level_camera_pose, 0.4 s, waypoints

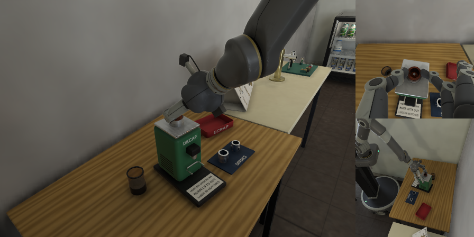R -20 320 569, -53 68 50, 69 0 73, 27, tips 0 -27 175, 30 109 170, 0 23 177, -30 108 170. Camera 544, -3 51 86, 100 6 0
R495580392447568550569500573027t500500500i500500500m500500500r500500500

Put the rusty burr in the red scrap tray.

R495579392447568550569500573012t500528488i500497502m500460480r500496503
